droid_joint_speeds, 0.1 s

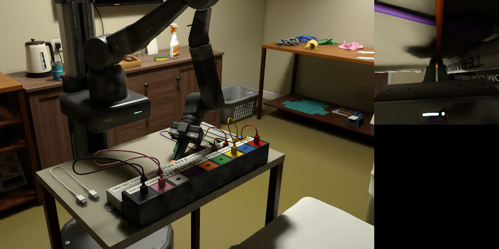R joints -28 68 97 106 -55 -18, 442 26 19, 31 -73 -62, 92 39 0, 5. Torso joints 543. Base. Camera 1253 -632 566, -70 61 -38, 66 75 0

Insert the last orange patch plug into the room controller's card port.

[-0.02, 0.01, 0.03, 0.00, 0.01, 0.04, 0.84, 0.000, 0.000, 0.000, 0.00]
